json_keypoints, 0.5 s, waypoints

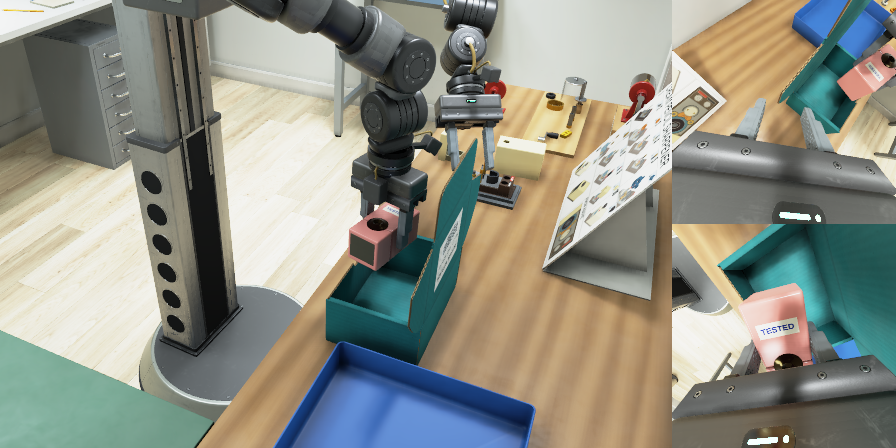R 541 -268 165, 0 0 -100, 98 -21 0, 58. L 614 -58 209, 38 -59 -71, -84 -54 0, 50. Base. Camera 844 -1041 752, -37 73 -57, 89 46 2
{"right": {"points": [541.0, -267.8, 285.0, 503.0, -259.7, 165.0, 578.9, -276.1, 165.0]}, "left": {"points": [568.8, 13.4, 293.6, 584.8, -77.0, 208.7, 643.7, -39.1, 208.4]}, "base": [0.0, 0.0, 0.000]}

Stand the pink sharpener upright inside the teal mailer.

{"right": {"points": [568.1, -264.3, 230.2, 534.8, -257.2, 110.2, 601.1, -271.7, 110.2]}, "left": {"points": [569.2, 13.6, 293.7, 585.3, -76.8, 208.8, 644.2, -38.8, 208.5]}, "base": [-0.1, 0.0, 0.000]}
